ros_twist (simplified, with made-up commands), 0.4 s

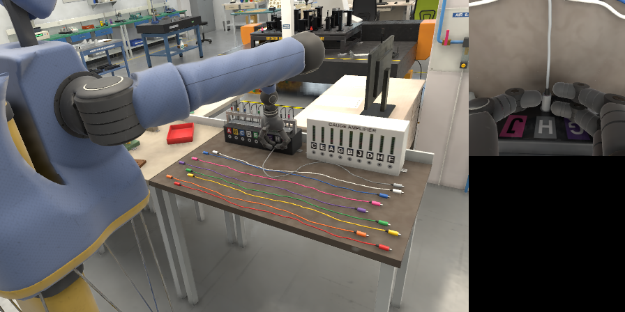R 906 -164 42, 13 1 -99, -2 100 1, 14, tips 0 -19 158, 15 18 160, -15 17 160. Base. Camera -346 -898 779, 70 55 -47, 57 -81 -10

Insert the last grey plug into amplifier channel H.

twist: {linear: {x: -0.015, y: -0.006, z: 0.048}, angular: {x: 0.00, y: 0.00, z: 0.00}}
gripper: {position: 0.021}
thumb: {thumb_x: 0.000, thumb_y: -0.009, thumb_z: 0.000}
index: {index_x: 0.000, index_y: 0.008, index_z: 0.000}
middle: {middle_x: 0.000, middle_y: 0.010, middle_z: 0.000}
cmd_vel: {linear: {x: -0.001, y: 0.000}, angular: {z: -0.001}}
